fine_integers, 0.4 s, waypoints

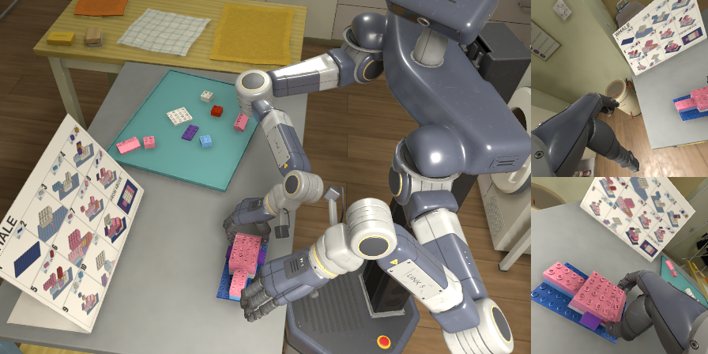R 414 127 59, 0 1 -100, 95 -31 0, 57, tips 15 9 124, 24 82 125, 6 82 125, -10 43 56, -22 42 51. L 391 405 280, 0 0 -100, -100 0 0, 96, tips 15 12 123, 21 -106 124, 4 -106 125, -13 -107 122, -28 -104 102. Base. Camera 508 793 1034, -13 -66 -74, -99 13 5
41369,12738,5923,-25374,-18468,-104,5740,1504,947,12375,2393,8173,12479,650,8201,12469,-1039,4291,5610,-2215,4221,5092,39085,40506,28030,22190,-22174,0,9600,1507,1204,12307,2107,-10568,12423,400,-10621,12530,-1251,-10689,12155,-2811,-10437,10222,0,0,0

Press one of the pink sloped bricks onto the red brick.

41235,12754,5885,-25334,-18530,-61,6109,1517,725,12399,2403,8454,12508,625,8474,12514,-1073,4240,5592,-2176,4221,5080,39074,40484,28046,22185,-22174,-6,9600,1507,1204,12307,2107,-10568,12423,400,-10621,12530,-1251,-10689,12155,-2811,-10437,10222,-4,-2,-1
